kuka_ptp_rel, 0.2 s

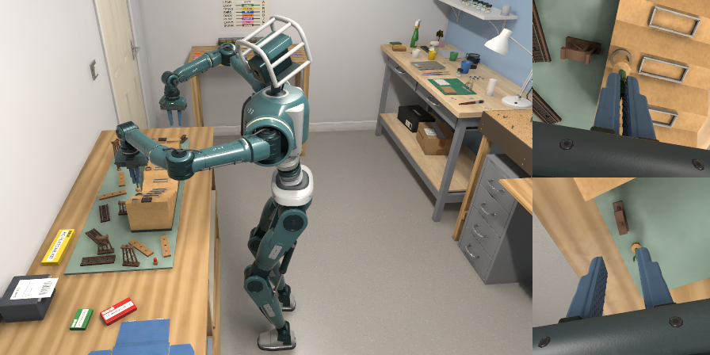R joints 121 42 -124 92 -68 78 -46, 496 -244 196, -1 0 -100, 100 -4 -1, 30. L joints 90 33 -86 76 -91 92 -39, 555 188 158, 1 -2 -100, -99 -14 -1, 5. Torso joints 455. Base. Camera -8 1533 1047, 4 -84 -54, -100 -5 0

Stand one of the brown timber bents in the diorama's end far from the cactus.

R: PTP_REL {A1 -4.60, A2 -0.02, A3 -1.09, A4 0.58, A5 -3.28, A6 -4.65, A7 1.04}
L: PTP_REL {A1 0.00, A2 -0.04, A3 -0.01, A4 -0.05, A5 -0.01, A6 0.01, A7 0.00}
L: GRIP(0.0)
